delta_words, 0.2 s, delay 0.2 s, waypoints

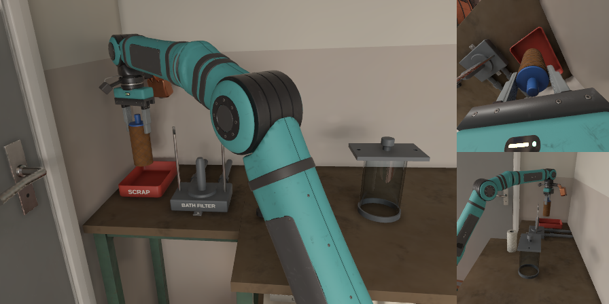R -279 266 957, 0 100 0, -89 0 45, 57. Camera 469, -1 35 94, 100 4 0

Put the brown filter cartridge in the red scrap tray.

R down 26 tipaway 0 close 8
